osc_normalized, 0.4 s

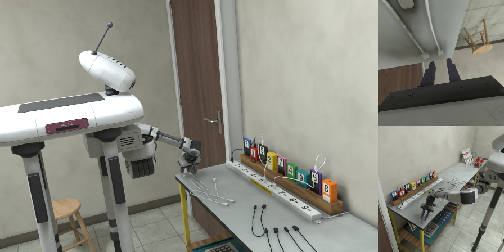R 573 438 42, -8 67 -74, -99 -12 0, 28. Base. Camera -58 -1470 822, 32 91 -26, 93 -36 -10

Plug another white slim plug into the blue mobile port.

[-0.014, -0.006, -0.039, 0.000, 0.000, 0.000, 0.49, 0.000, 0.000, 0.000]
